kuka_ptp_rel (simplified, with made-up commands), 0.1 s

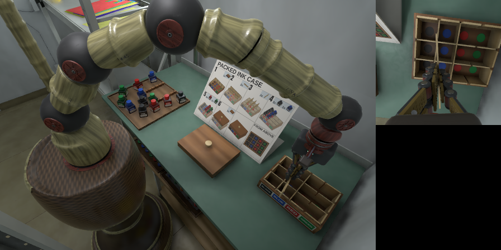R joints 29 38 20 64 0 59 -58, 669 -349 127, -1 1 -100, 49 -87 -1, 2. Torso joints 259. Base. Camera 231 -543 715, 23 66 -72, 94 -35 -2

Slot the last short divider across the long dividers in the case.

PTP_REL {A1 0.52, A2 4.30, A3 -2.25, A4 -4.86, A5 -0.15, A6 2.69, A7 2.02}
GRIP(0.0)
